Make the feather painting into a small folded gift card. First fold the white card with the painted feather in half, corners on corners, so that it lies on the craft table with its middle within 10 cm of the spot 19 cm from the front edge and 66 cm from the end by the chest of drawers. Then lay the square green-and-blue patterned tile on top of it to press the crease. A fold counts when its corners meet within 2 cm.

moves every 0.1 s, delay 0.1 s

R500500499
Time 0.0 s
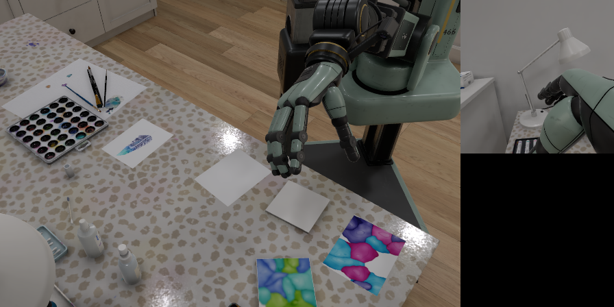C545 R528603348517567427418468452096t515488623i521606624m504606625r487607622e553592418

R498501500500500501500
R490504504502501504500
R476511512504502509500
R458520522508503516500
R440530533512504523500
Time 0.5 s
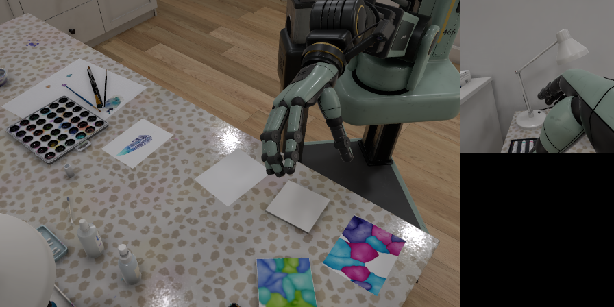C545 R521607352510571430420463452096t515488623i521606624m504606625r487607622e550594420

R425537547517505528500
R414543561521506533500
R409547576526507535500
R408550589531508536500
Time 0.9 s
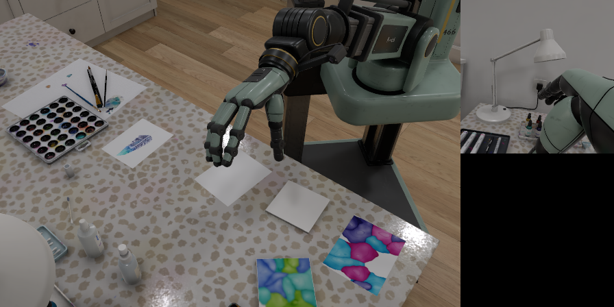C545 R493621371479582447433448446096t515488623i521606624m504606625r487607622e537603431

R412550600535508535500
R420548606537507533500
R431543608538507529500
R443538604537506524500
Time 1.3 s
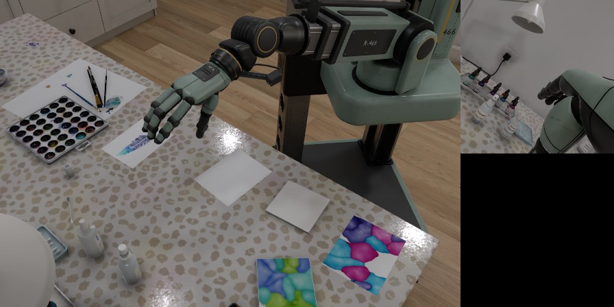C545 R467635402448583479447449432096t515488623i521606624m504606625r487607622e526614448

R456532594534506519500
R468525579529505515500
R479518560523504511500
R488511539515503507500
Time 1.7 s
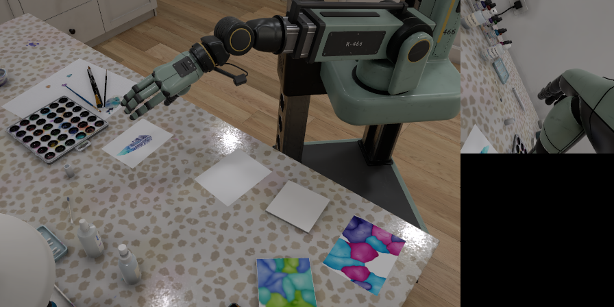C545 R452646437430570513452468418096t515488623i521606624m504606625r487607622e522621462

R494505520
hold
hold
hold
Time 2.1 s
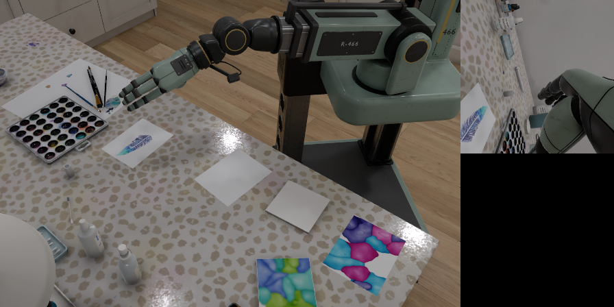C545 R450648442428567519452472417096t515488623i521606624m504606625r487607622e522623464

hold
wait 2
R501499498
hold
hold
